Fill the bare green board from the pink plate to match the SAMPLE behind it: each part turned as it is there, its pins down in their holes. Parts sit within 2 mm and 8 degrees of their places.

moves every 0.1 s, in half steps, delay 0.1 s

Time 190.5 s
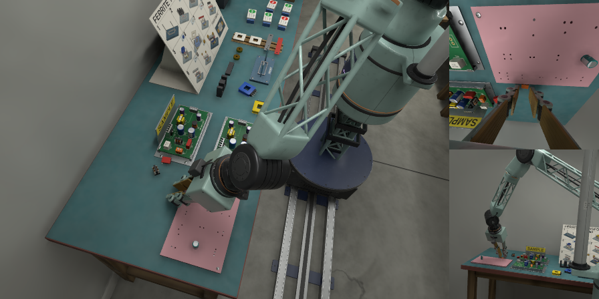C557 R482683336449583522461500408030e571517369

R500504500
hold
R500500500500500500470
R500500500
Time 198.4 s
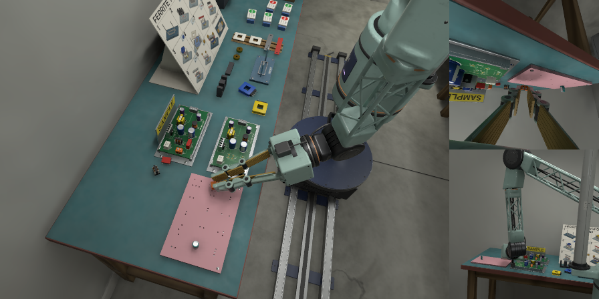C557 R512677343410541483514490401019e584527353

R510492512484528474500
R508492512482528474500
R508492512480526474500
R508494512480526474500
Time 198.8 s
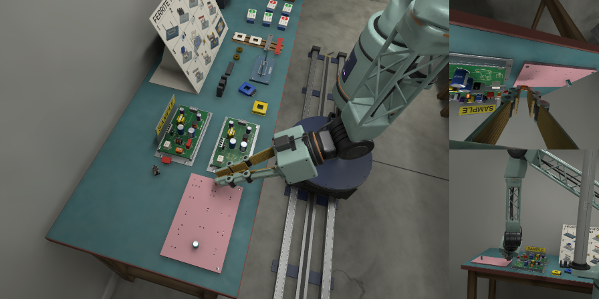C557 R514676346416554494492477403019e590514357

R506494514480526474500
R506496512480526476500
R506496512480526476500
R506496512480526476500
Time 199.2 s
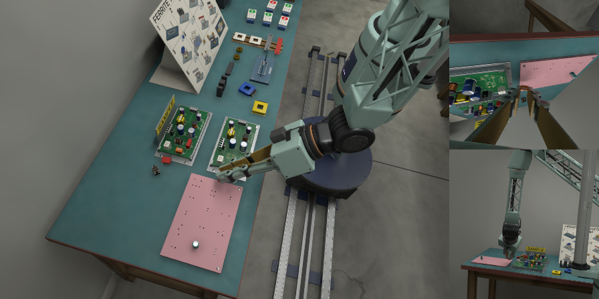C557 R516675348425566500470466411019e591504365

R506496514480526476500
R506494512478526478500
R506496512478526478500
R504498512478526478500
